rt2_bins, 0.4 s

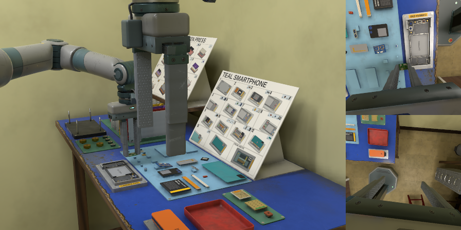R 389 -349 1119, 0 0 -100, 0 -100 0, 128. L 510 320 848, 1 0 -100, -99 -13 -1, 29. Base. Camera 219 -871 1285, 33 91 -25, 94 -35 -2

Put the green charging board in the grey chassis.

0 128 128 128 128 128 128 0 94 119 122 128 129 122 201 128 128 128
